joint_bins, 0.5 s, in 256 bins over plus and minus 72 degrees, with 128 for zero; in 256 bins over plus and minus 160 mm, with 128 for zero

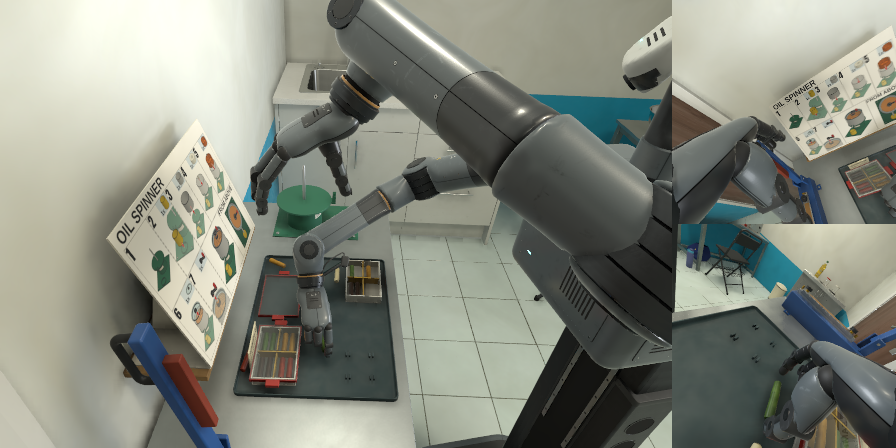R joints 23 54 -43 75 -76 62 89, 483 -217 29, 0 3 -100, 2 100 3, 41, tips 17 7 124, 27 85 125, 6 44 75, -13 40 67. L joints 119 42 -76 79 -92 88 -116, 534 -76 538, 0 0 -100, -100 0 0, 96, tips 17 13 122, 29 -106 123, 6 -107 125, -18 -107 121. Torso joints 758. Camera 592 439 859, -16 -79 -59, -98 18 3

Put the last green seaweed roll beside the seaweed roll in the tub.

128 128 128 127 129 128 128 109 128 128 128 128 128 128 128 128 128 128 128 128 128 128 128 128 128 128 128 255 128 128 128 128 128 128 128 128 128 128 128 128 128
